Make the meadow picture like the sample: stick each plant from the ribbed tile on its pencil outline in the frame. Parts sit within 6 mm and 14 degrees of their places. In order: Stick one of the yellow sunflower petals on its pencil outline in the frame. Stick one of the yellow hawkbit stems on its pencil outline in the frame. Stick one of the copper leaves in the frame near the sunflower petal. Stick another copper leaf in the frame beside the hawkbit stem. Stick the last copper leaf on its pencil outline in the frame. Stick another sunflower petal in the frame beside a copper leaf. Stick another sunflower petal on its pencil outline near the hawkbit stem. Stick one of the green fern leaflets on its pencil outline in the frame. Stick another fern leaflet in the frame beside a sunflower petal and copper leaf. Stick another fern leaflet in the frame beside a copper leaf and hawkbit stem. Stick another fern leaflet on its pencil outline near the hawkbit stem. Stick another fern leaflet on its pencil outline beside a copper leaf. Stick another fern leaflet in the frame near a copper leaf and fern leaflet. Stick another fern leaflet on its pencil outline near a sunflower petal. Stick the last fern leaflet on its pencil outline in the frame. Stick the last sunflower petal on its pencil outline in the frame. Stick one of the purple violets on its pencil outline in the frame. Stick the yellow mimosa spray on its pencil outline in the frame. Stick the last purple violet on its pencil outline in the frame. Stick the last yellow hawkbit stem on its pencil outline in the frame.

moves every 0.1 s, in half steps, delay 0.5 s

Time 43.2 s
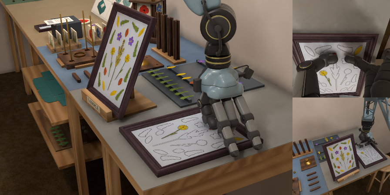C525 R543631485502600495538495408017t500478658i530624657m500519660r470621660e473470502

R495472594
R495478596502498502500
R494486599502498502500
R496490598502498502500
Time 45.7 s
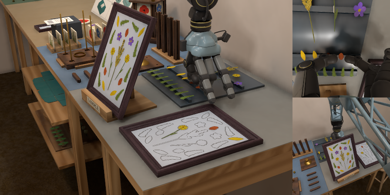C525 R539628548500600499538499408018t500478658i530624657m500519660r470621660e461474535

Rt500505500m500495500
hold
Rm500495500r500504496
Rt500503500m500495500
Rt500498500m500499500
Rt500499500i500498502m500499499r500503497
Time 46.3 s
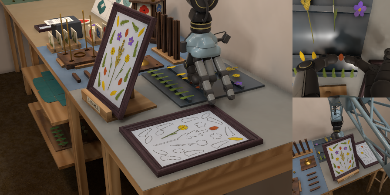C525 R539628548500600499539499408015t500479657i530624657m500517660r470621661e461474535

Ri500496504r500502498
Rt500501500i500495504m500498499r500502498
R500498500r500502498
hold
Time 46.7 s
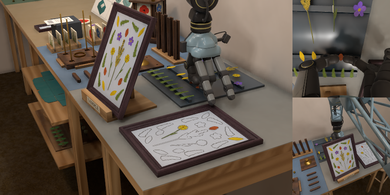C525 R539628548500600499539499408009t500482658i530624657m500514660r470620661e461474535

R500494500i500499501
R500490500
R499484496
R500480490
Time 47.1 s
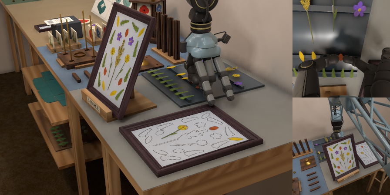C525 R539628548500600499539499408009t500482657i530619662m500514660r470617663e461474535

R503474473500496500500
R503472451500488500500
R499474427500480500500
R494478412500474500500e509460435
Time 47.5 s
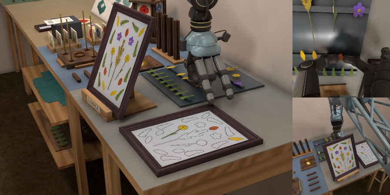C525 R539626548500600499539499408009t500481658i530618662m500514660r470616664e460473535

R483484406498470500500e508460431
R475488407498468500500
R467492408498468498500
R459494410498470498500
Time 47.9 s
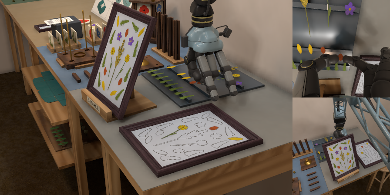C525 R539621538501600499546499411009t500481658i530618662m500514660r470616664e460467528

R450498416498478500500
R445502421500486500500i500499501m500499500
R438506428500492500500
R432508431
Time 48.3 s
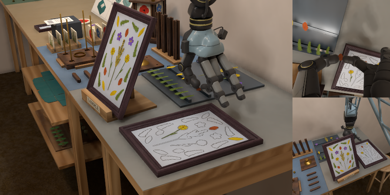C525 R535618517502600498566497425009t500481658i530618662m500514660r470616664e461458513

R428516440
R430524452i500500499
R443530466
R462532479i500500499
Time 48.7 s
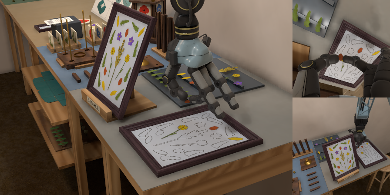C525 R523618500503600498575496434009t500482658i530618663m500514660r470616664e460451501

R480526491
R493518497
hold
hold
